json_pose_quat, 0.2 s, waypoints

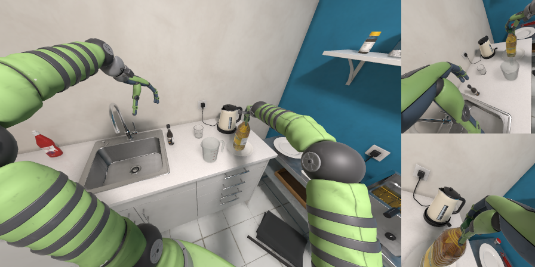R 847 98 259, 32 7 -94, 91 25 33, 31, tips 18 20 148, 23 66 145, 6 65 144. L 448 520 450, 0 0 -100, -100 0 0, 118, tips 15 27 141, 23 -110 144, 6 -110 144. Camera 51 40 736, 71 35 -62, 44 -90 0
{"right": {"position": [0.847, 0.098, 0.259], "rotation": [0.108, 0.600, 0.782, 0.129], "gripper": 0.031, "thumb": [0.018, 0.020, 0.148], "index": [0.023, 0.066, 0.145], "middle": [0.006, 0.065, 0.144]}, "left": {"position": [0.448, 0.520, 0.450], "rotation": [0.002, 0.707, -0.707, 0.000], "gripper": 0.118, "thumb": [0.015, 0.027, 0.141], "index": [0.023, -0.110, 0.144], "middle": [0.006, -0.110, 0.144]}}

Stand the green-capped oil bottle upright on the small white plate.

{"right": {"position": [0.847, 0.097, 0.256], "rotation": [0.108, 0.600, 0.782, 0.128], "gripper": 0.035, "thumb": [0.018, 0.017, 0.147], "index": [0.023, 0.069, 0.145], "middle": [0.006, 0.068, 0.145]}, "left": {"rotation": [0.001, 0.707, -0.707, 0.000]}}
